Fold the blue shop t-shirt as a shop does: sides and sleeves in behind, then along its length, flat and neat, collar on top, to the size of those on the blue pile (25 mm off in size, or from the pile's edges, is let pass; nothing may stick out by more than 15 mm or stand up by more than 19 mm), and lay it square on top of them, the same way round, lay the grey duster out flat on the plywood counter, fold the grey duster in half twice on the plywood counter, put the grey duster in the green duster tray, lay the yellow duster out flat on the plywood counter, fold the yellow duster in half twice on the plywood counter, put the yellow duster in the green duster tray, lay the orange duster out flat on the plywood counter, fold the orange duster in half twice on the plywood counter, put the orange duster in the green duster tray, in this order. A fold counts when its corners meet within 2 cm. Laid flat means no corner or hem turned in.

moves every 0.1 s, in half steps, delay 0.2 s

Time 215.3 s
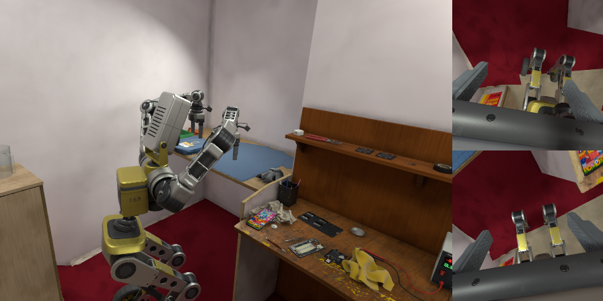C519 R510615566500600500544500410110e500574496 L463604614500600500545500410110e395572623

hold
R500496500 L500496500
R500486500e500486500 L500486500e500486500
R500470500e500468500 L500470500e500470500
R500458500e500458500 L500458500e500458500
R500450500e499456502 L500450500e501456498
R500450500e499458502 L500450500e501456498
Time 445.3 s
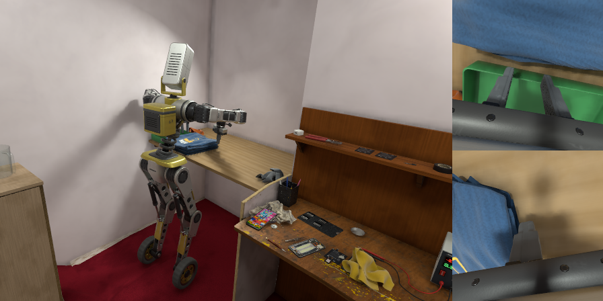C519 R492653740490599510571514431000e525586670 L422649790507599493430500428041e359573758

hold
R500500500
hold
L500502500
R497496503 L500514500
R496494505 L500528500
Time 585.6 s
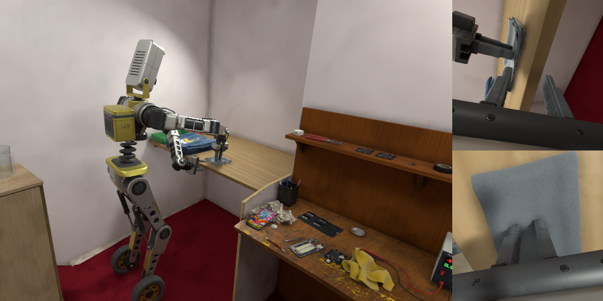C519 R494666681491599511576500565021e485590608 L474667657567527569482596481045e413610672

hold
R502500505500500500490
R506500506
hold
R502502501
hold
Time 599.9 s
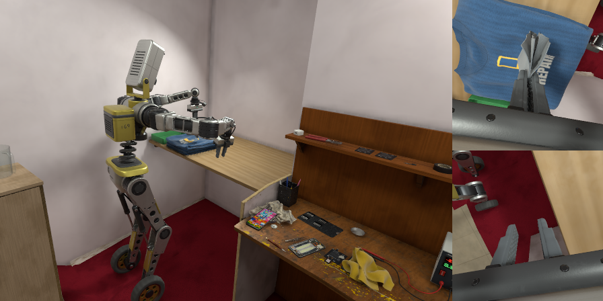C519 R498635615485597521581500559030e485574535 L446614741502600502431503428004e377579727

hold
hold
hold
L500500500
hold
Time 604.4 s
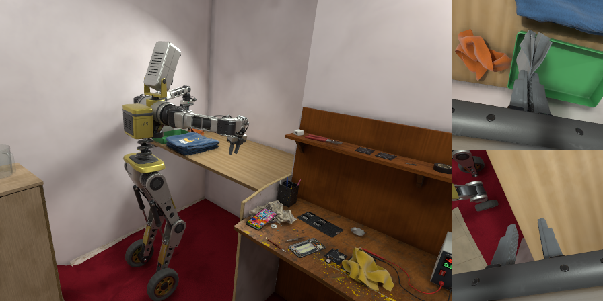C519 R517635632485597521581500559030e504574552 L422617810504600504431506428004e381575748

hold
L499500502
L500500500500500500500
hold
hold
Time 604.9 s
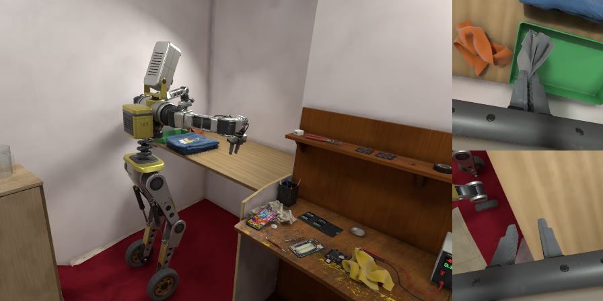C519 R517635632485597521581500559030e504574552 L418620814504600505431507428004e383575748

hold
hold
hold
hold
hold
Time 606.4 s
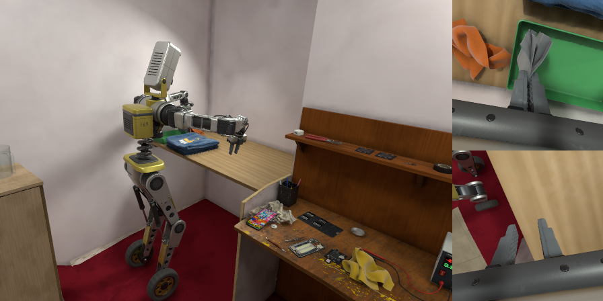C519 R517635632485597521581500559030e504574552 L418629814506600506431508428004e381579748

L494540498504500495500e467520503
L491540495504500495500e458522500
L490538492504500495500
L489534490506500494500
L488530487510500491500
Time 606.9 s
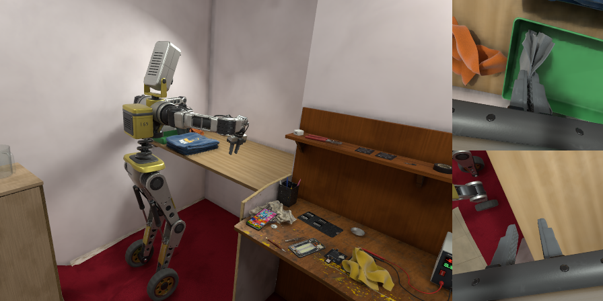C519 R517635631485597521581500559030e504574552 L416640814509599509431513429004e373585748

L483528483510500491500
L480526480510500491500
L478524477510500491500
L478520477510500491500
L486512485
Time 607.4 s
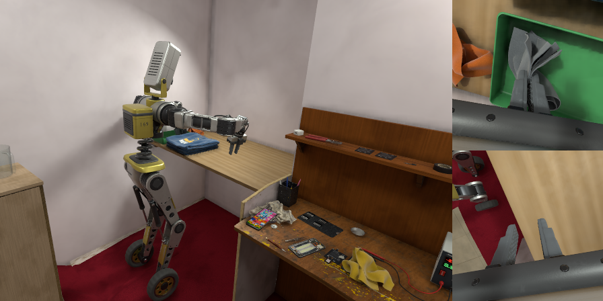C519 R517635632485597521581500559030e504574552 L412648809516597518433524430004e356590747

hold
hold
hold
L500498500501500498500
hold
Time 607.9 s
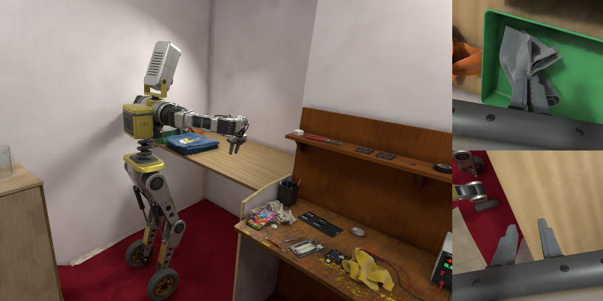C519 R517635632485597521581500559030e504574552 L409651807520596521434529431004e347590745

B497500500
B486500500
B473500500
B467500500
B473500500
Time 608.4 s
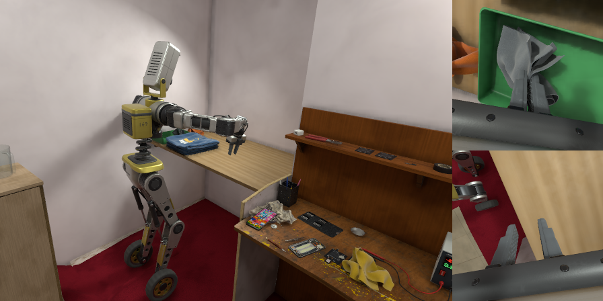C519 R515635630484597520581501559030e502574550 L407651805520596521434529431004e345590743

hold
hold
hold
hold
hold
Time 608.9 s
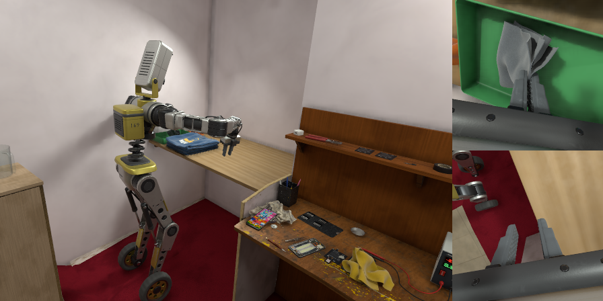C519 R508635624485597521581500559030e494574543 L400651799520596521434529431004e337590736

hold
hold
hold
hold
hold
hold
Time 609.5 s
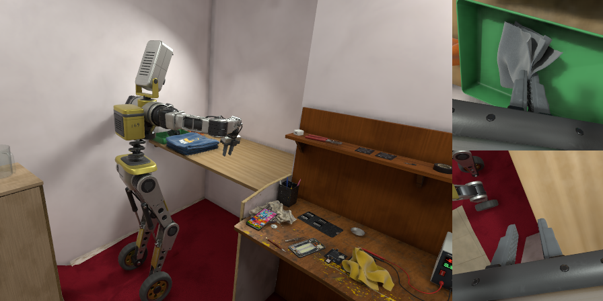C519 R508635624485597521581500559030e494574544 L400650799520596521434529431004e338590736

hold
Le501520496
Le505534493
Le505536491
Le507534492
Le512538491
L502500501e514538490
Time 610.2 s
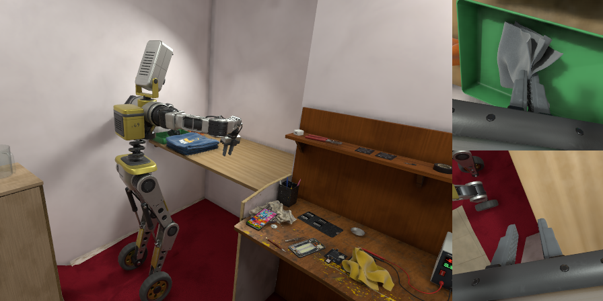C519 R508635624485597521581500559030e494574544 L400650799520596521434529431004e338596735

Le517538489
Le519538488
L500500500e524540487
Le526540486
Le531538485
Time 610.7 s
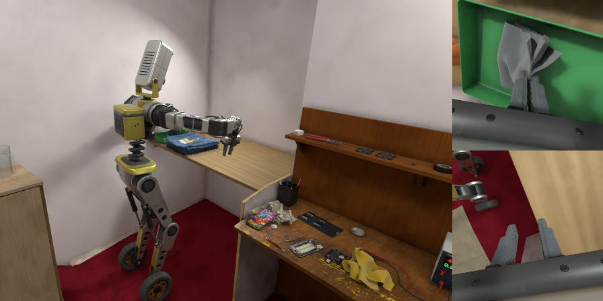C519 R508635624485597521581500559030e494574544 L400650799520596521434529431004e342606732

Le535536485
Le540534484
Le541532485
Le543528486
Le548524485
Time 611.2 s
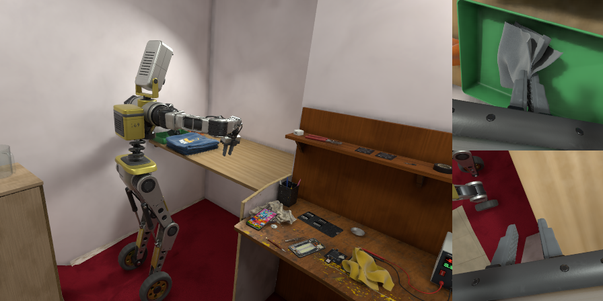C519 R508635624485597521581500559030e494574544 L400650799521596521434529431004e351616728

Le545518486
hold
hold
hold
hold
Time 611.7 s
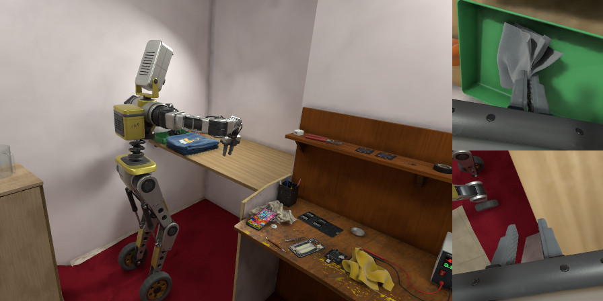C519 R508635624485597521581500559030e494574544 L400650799520596521434529431004e361622725

L495508496503500497500
L489518490506500496500
L488522487506500496500
L489520490506502494500
L489520490505502493500
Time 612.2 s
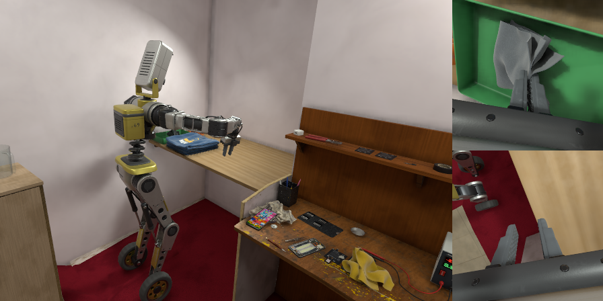C519 R508635624485597521581500559030e494574544 L398653797522595523435532432004e359624723

L489520488505500493500
L489522488506500496500
L489520488506500496500e490522473
L489520488506500494500
L491520490506500494500
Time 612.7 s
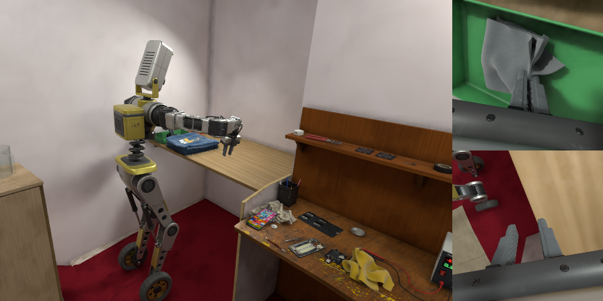C519 R508635623485597521581500559030e494574544 L395659794527592528436539434004e354630717

L491520490506500496500
L491516490506500496500
L494510494
hold
hold
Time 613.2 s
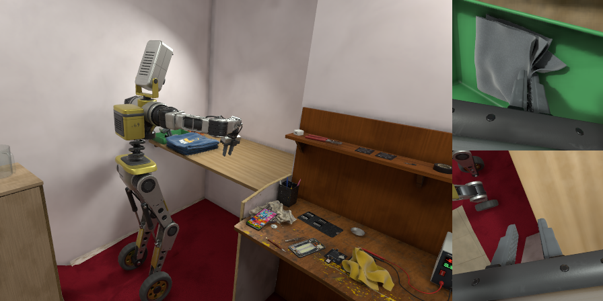C519 R508635623485597521581500559030e494574544 L392663792531589533438545436004e351635710

hold
L493504495
L487504493502498501500
L484504492
L484504492503498503500
L484504492
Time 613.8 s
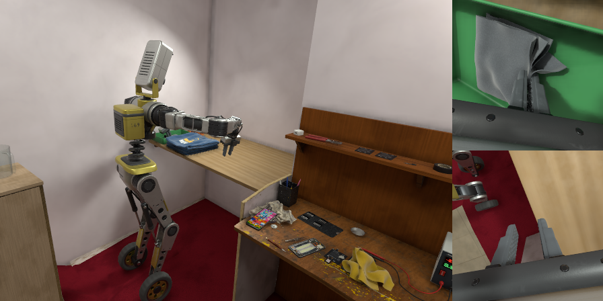C519 R508635623485597521581500559030e494574544 L391663791531589534439546436004e349636708

L484504490501498503500
L484504490501498503500
L484506492503498503500
L484506492503498503500
L486506493
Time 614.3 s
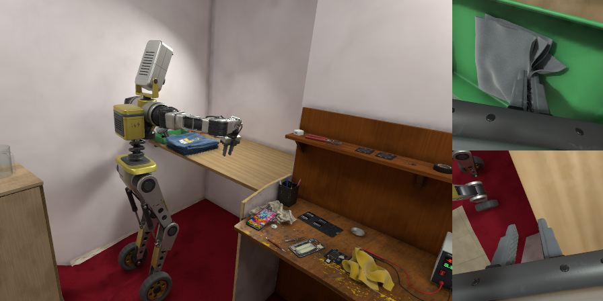C519 R508635623485597521581500559030e494574544 L387663789529588537439547436004e346637705

L491504497
L496504499499500502500
hold
hold
L498496499
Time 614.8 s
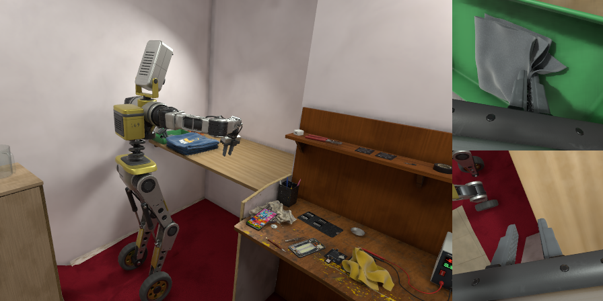C519 R508635623485597521581500559030e494574544 L384663788528588539439547437004e344638703

L497488497
L497484497
L497486497
L498488495503500497500
L496492494504500495500
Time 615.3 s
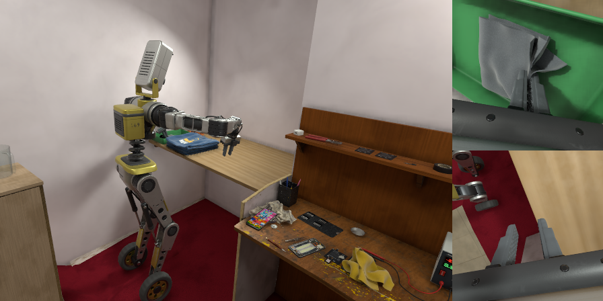C519 R508635624485597521581500559030e494574544 L384661787527588538439547436004e343638703

L493496491505500493500
L491496488505500493500
L489498488506502494500e496512475
L489500488505502493500
L494500492
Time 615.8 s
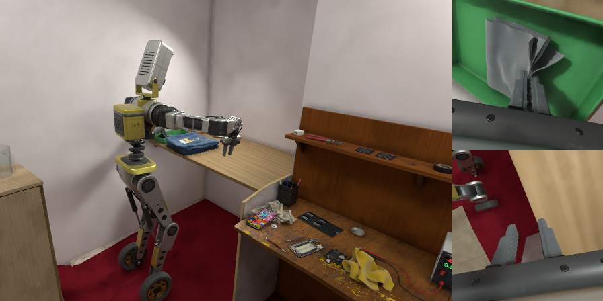C519 R508635624485597521581500559030e494574544 L381659784532585542441553439004e341640698

hold
hold
L500500500502500501500
L498500499502500501510
L497502497500500500507
L498504495500500500508
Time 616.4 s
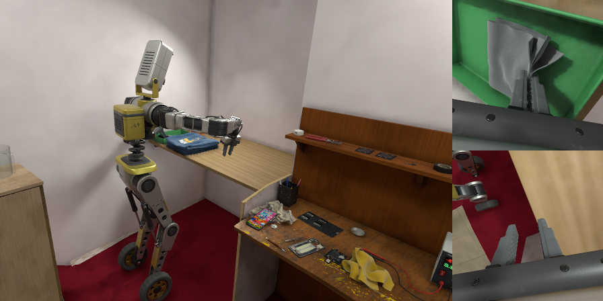C519 R508635624485597521581500559030e494574544 L381659783534584543442554440004e341641697

L496502494
L494500494
L494500494
L494500494
L492496493497500501500
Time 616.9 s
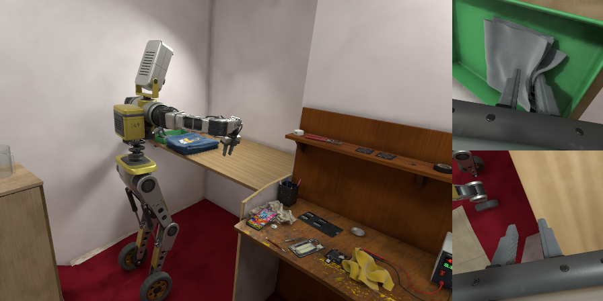C519 R508635624485597521581500559030e494574544 L380659782534584543442554440022e340641695

L491492490497500503500
L491488490497500503500
L491486490497500503500
L493484491497500503500
L496482492497500503500
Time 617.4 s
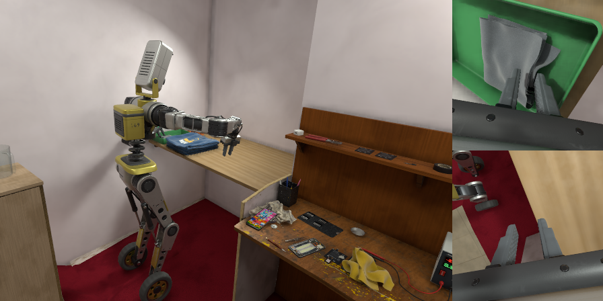C519 R508635624485597521581500559030e494574544 L377658780532585541441552439022e338641695

L501476496496500501500
L505470498496502499500
L505460498496502499500
L506452496496502501500
L509446493496502501500
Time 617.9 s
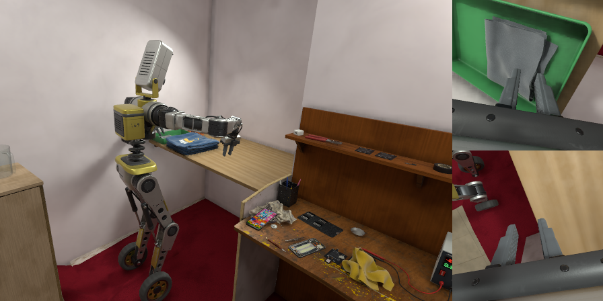C519 R508635624485597521581500559030e494574544 L377652778531587538440549437022e337639698

L511440493496502499500e496478537
L513434494496502499500e476464543
L511440493e469458540
L506466496498500499500e481474523
L503490499
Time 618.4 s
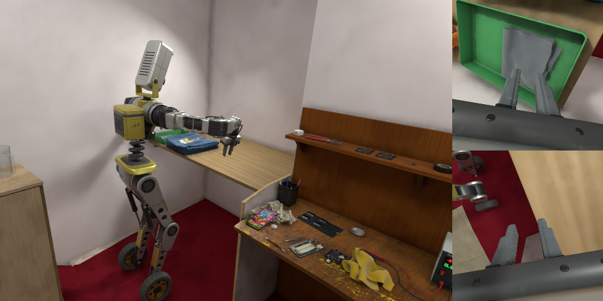C519 R508635624485597521581500559030e494574544 L379637776532588535439547437022e335633707

hold
hold
L511520504494500504515e492488510
L522540510488500511531e489478519
L524546511487500512500e500480523
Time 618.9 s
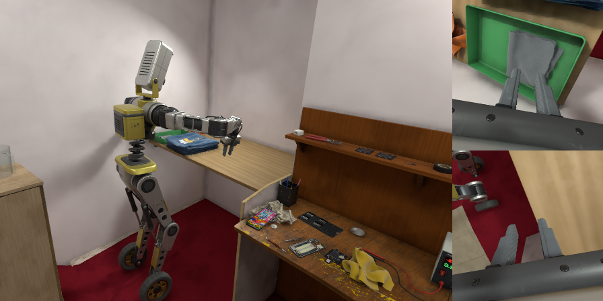C519 R508635624485597521581500559030e494574544 L380632776532588534439547436022e333630710

L522542510487500512516
L521540507488500511500
L518538509488500511515
L514538507487500512500
L511536506489500513516
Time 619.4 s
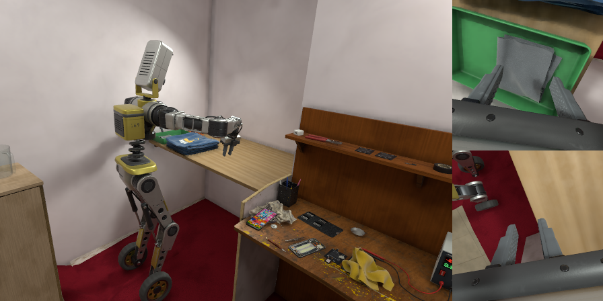C519 R508635623485597521581500559030e494574544 L386643778523595523435532432069e334626716

L509534503490500511500
L506534502488500511500
L502534501
L500534500
L501532498
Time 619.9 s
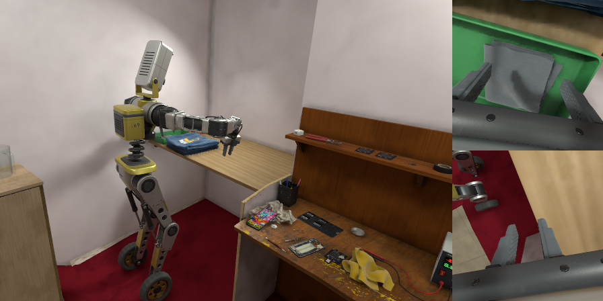C519 R508635623485597521581500559030e494574544 L389653779512599512432517429100e340624720

L500530500
L500526500
L500522500
L500516500
L500510500
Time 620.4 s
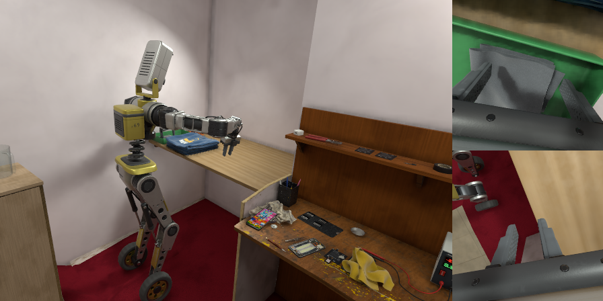C519 R508635624485597521581500559030e494574544 L389662779511599511432516429100e340626718

L500506500
L500504500
L500504500
hold
hold
L502498501
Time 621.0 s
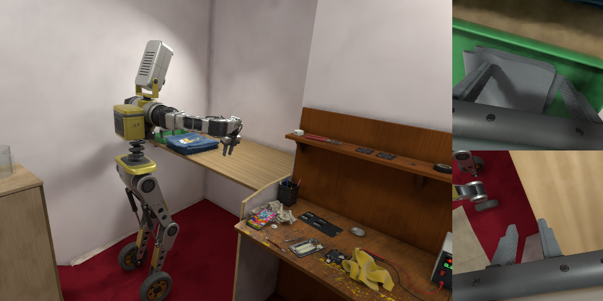C519 R508635623485597521581500559030e494574544 L389664779511599511432516429100e340626718

L501494503
L504494506
L506496508
L504504506
L501508503
hold
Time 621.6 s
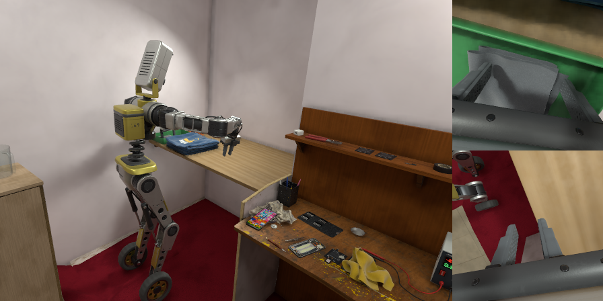C519 R508635623485597521581500559030e494574544 L390663780511599511432516429100e341626719

L502504501
L504504501
L506504502
L508504501
L513504500
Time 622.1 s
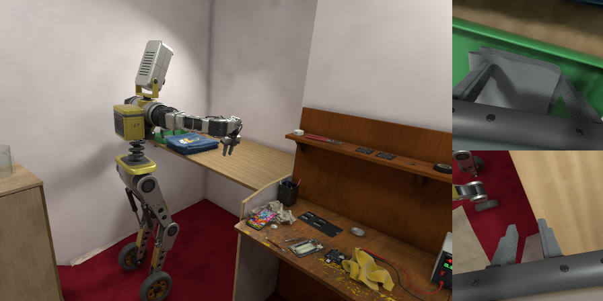C519 R508635623485597521581500559030e494574544 L390664781511599511432515429100e342626719

L515504501
L515504501
L513504500
L508504501
hold
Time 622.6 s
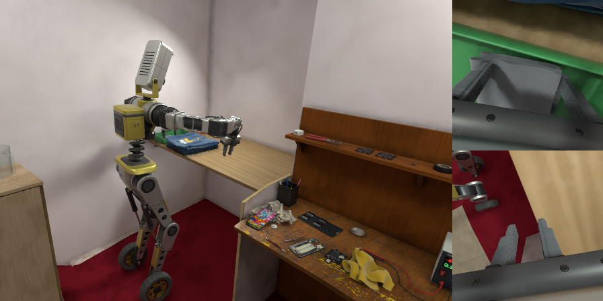C519 R508635623485597521581500559030e494574544 L394664781511599511432515429100e344626720

hold
hold
L501496498
L501486498
L498478499e502498501
L497474497500500500492e500498500
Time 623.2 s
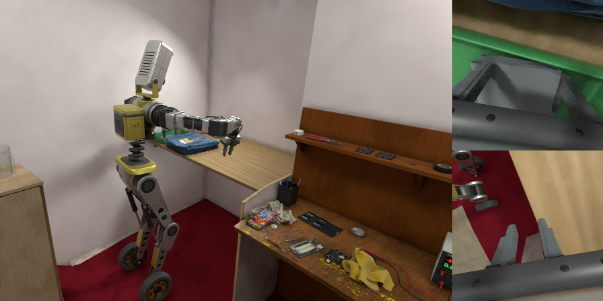C519 R508635624485597521581500559030e494574544 L394663781511599511432515429100e345626720

L495472496503500497500e489500496
L491468495509500493489e478504490
L487466493510500491500
L484464492510500491492
L479460493510500491500
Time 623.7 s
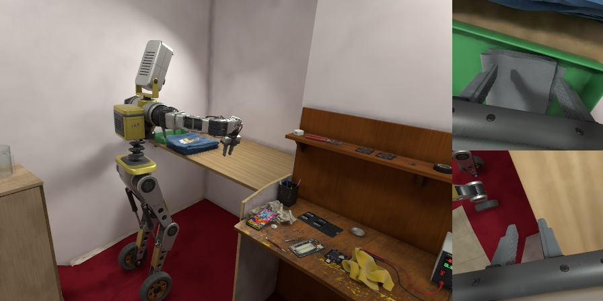C519 R508635624485597521581500559030e494574544 L393656780514598515432521430084e342626719

L475458491510500491492
L472456490510500491500
L467454491510500491492
L464450489510502491500
L466450488509500493500e456486487
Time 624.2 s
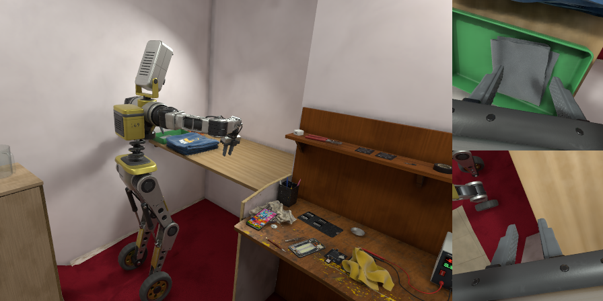C519 R508635624485597521581500559030e494574544 L386644778523594525435534432060e334626715

L479468493506500496500e466484494
hold
hold
hold
L512514515492498506495
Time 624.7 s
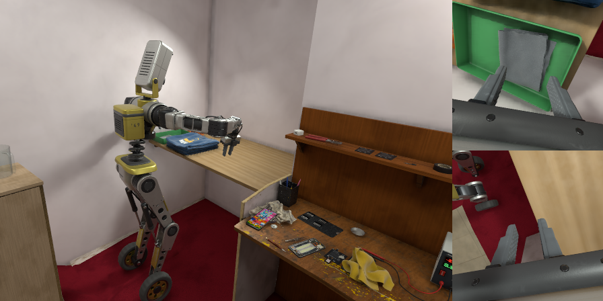C519 R508635624485597521581500559030e494574544 L380636776528591530436541434060e326624712

L523528530485496512490
L526536535482496515500
L523536531482496515495
L520536528484496516500
L520538526484498516495
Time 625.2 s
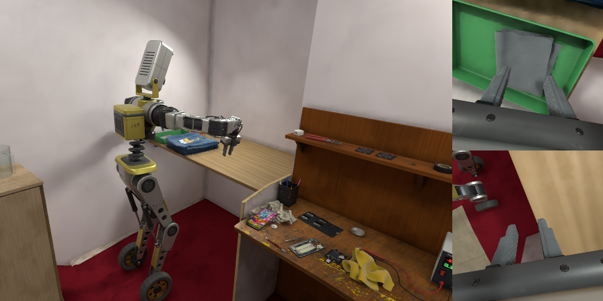C519 R508635624485597521581500559030e494574544 L385642782519596520435527429045e331620719

L519540524484498516500
L519540519485496514500
L516544516488496511500
L516548516493498508500
L512546513494498506500
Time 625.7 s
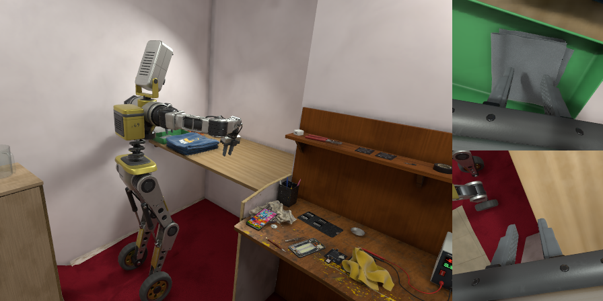C519 R508635624485597521581500559030e494574544 L390653788505600505435507425040e345615728

L509540510494498504500
L504532506497498503500
L501524503
L500518500
L500514500
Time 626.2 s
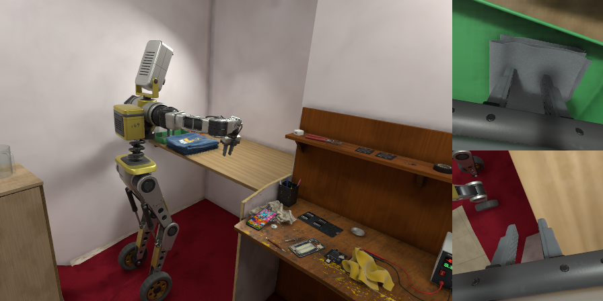C519 R508635624485597521581500559030e494574544 L392664791500600499436499423040e355614730

L500510500
L500508500
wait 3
L499506497
L498504495
L494504492500504500500
